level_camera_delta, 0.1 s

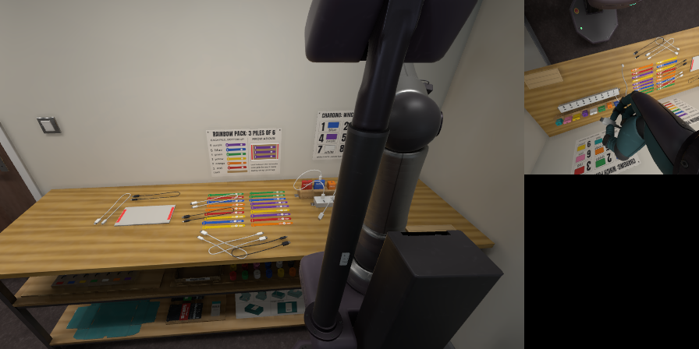R 430 283 822, 56 53 64, -53 82 -22, 2, tips 19 35 107, 18 58 108, 7 45 62, -10 43 56, -22 42 51. Base. Camera 823, 0 52 85, 100 0 0

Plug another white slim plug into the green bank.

R500500500500500500498t502518490i504481486m500500500r500500500l500500500 B501479500
